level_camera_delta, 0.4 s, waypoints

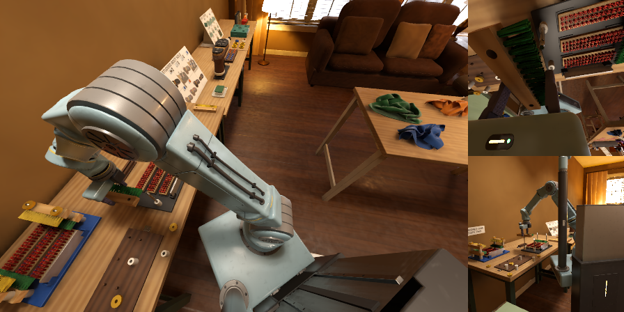R -387 496 234, 0 100 0, 19 0 98, 56. Camera 1466, 0 81 59, 100 0 0

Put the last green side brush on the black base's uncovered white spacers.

R524507537500500500491
